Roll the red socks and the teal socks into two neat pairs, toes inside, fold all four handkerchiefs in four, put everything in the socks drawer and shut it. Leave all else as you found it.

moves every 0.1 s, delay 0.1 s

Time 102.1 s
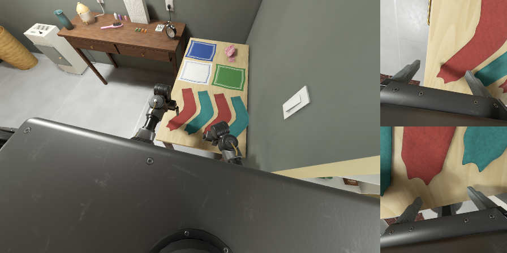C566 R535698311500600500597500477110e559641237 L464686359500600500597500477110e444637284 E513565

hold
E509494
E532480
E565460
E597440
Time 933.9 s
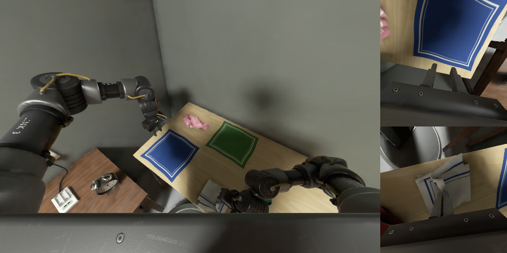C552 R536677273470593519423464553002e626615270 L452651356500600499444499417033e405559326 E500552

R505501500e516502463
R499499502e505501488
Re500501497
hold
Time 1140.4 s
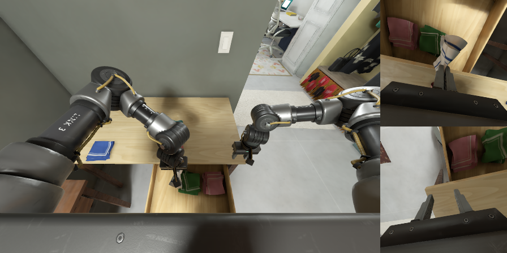C552 R564659320500600500400500500051e618562313 L484658303500600509400500500002e442560330 E500552

L514518497
L514517498
L513517498
L507516499500500499500
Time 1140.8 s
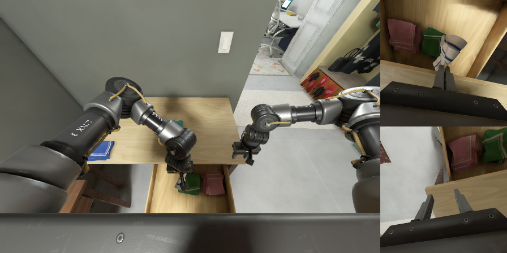C552 R564659320500600500400500500051e618562313 L490665302500600509400500500002e447567329 E500552

L501515499500500498500e493518497
L498514500500500497500e486517498
L497515500500500497500
L494514500500500498500
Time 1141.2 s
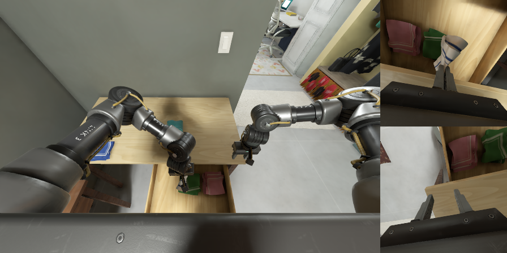C552 R564659320500600500400500500051e618562313 L490672302503600508400503500002e444575327 E500552

L491513499500500498500
L489513500500500497500
L488513500500500497500
L485513500501500497500
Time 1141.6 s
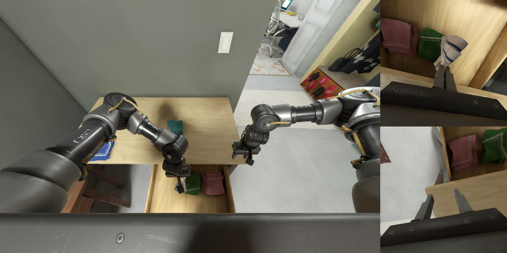C552 R564659320500600500400500500051e618562313 L486678302507599508400507500002e436580327 E500552

L483514500501500497500
L482514499501500497500
L482514499501500496500
L482514500501500496500
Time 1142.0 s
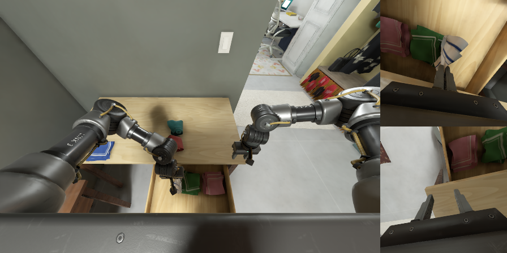C552 R564659320500600500400500500051e618562313 L478684302511599510401511500002e424585324 E500552

L482515500501500497500
L482515500501500497500
L483516499e469514486
L483516500501499498500
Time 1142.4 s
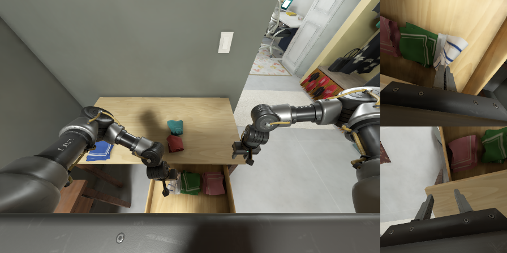C552 R564659320500600500400500500051e618562313 L471690302515598511401515501002e411590319 E500552

L483516500501499498500e471515483
L483515500501500498500e469516480
L484515500e473513482
L490509500
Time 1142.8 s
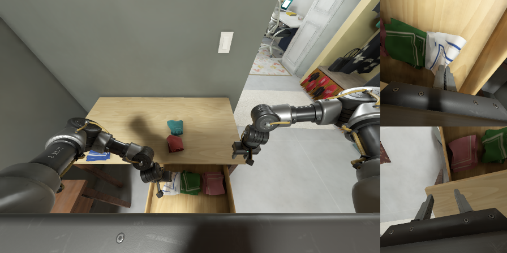C552 R564659320500600500400500500051e618562313 L464697302517598512401517500002e400596312 E500552

L496503500
hold
hold
hold
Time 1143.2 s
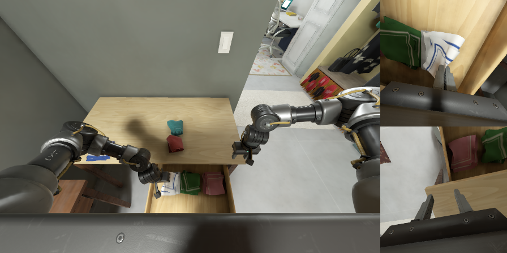C552 R564659320500600500400500500051e618562313 L463698302517598512401517500002e398596311 E500552

L495506500
L490511500501500500500
L487514500502500501500
L487513500
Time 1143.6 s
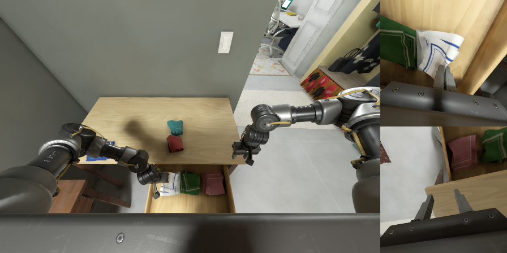C552 R564659320500600500400500500051e618562313 L460702302516598513401516500002e396598309 E500552

L489512500501499502500
L492510499500499502500e496508493
L493509500500500502500e496509492
L493508500500500502510e496508492
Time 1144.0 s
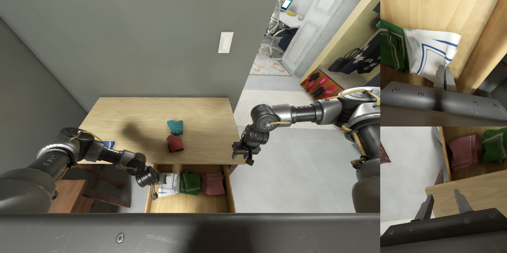C552 R564659320500600500400500500051e618562313 L456705302514598514401514500002e395600307 E500552

L496505500500500503505e501505497
L499502500500500503504
R500500500 L501500500500500503500
L501499500500500503512
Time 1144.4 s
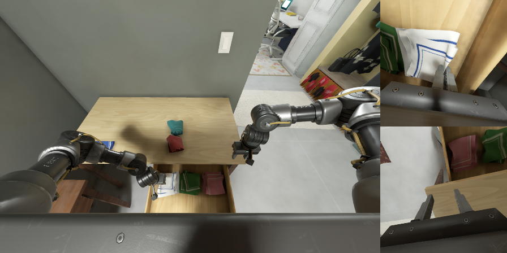C552 R564659320500600500400500500051e618562313 L455707302509599514400510500009e395603306 E500552

L500499500500500503500
L500500500500500504500
L500499500
L500497499500500503503
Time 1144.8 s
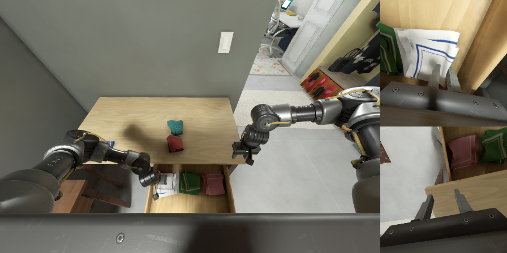C552 R564659320500600500400500500051e618562313 L455707302505599514400505500017e398603307 E500552

L499495499500500503500
L499496499
L499498500500500501500
L499499500
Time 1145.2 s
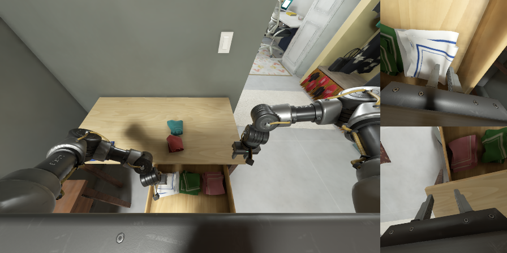C552 R564659320500600500400500500051e618562313 L454706301502599514400503500020e400603308 E500552

hold
hold
hold
L500490500500500501500
L500481499500500501503
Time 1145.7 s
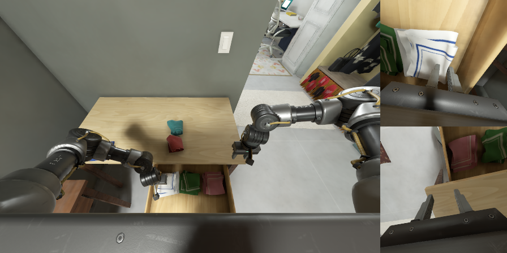C552 R564659320500600500400500500051e618562313 L454704301502599514400502500020e400602309 E500552

L500476499500500501500
R499500501500500500505 L499475498500500501504
R493497504 L498468501
R486495509501500500510 L495460502499500501504e501473516
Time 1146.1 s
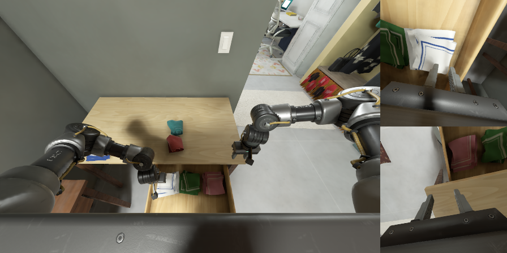C552 R563658321500600500400500500056e617562314 L454693301501599514400501500026e400596312 E500552

R482494512 L493455504498500501500e501466518
R481494512501500500505 L490457505e496465515
R478495512501500500500 L480467509
R475496511502500500505e473495514 L468480514498500500504
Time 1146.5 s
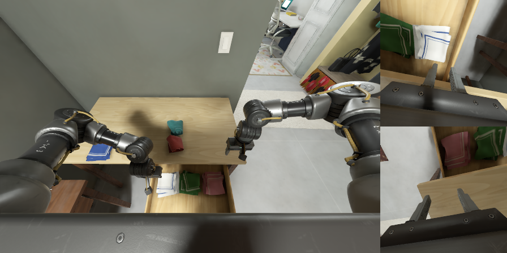C552 R555656326500600502400500500066e609561319 L449676304500599513400500500030e396583317 E500552

R473497511e474496513 L461486517
R472496512501500500505 L460487518498500500500
R473497511501500500500 L461487517
R475497512502500500505 L462487517499500500505
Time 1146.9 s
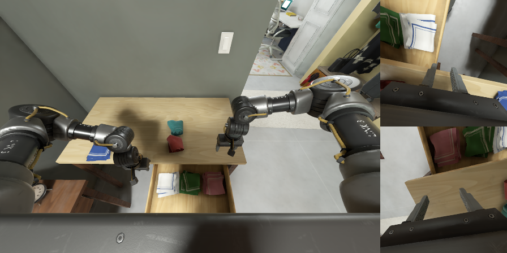C552 R544655331500600503400500500076e599560324 L433670311500599510400500500034e378574309 E500552

R474497512 L462486518499500500500
R472497511501500500504 L461487518
R469499511501498500500 L459492517499500500500
R466501511502496500504 L457499516
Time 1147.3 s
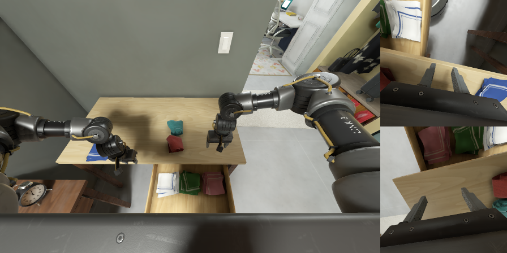C552 R532654336500600505400500499085e587560328 L416666318500600509400500500039e364567298 E500552

R465501511502495500500 L456501516499500500500e479490477
R465501511502495500504 L457501516e483491480
R465501511501495501500 L457500515e486492482
R464502511501495501504 L456500515499500501500
